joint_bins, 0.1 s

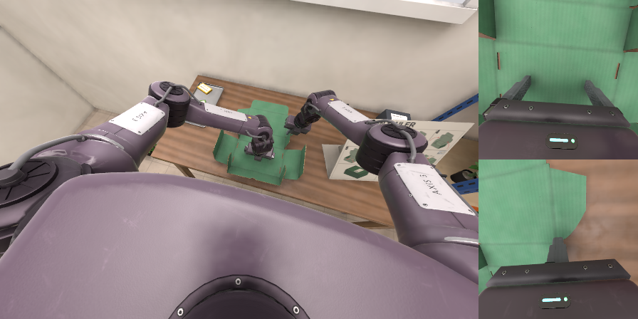R joints 69 6 -104 32 -51 6 118, 637 -98 858, 16 17 -97, 3 -98 -17, 0. L joints 67 13 -109 76 -54 -31 152, 476 24 837, 26 1 -96, 3 -100 0, 109. Torso joints 870. Base. Camera 111 18 1558, 40 12 -91, 28 -96 0

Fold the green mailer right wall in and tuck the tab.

128 129 129 131 128 126 129 0 128 128 128 128 128 128 128 254 128 128 128 128
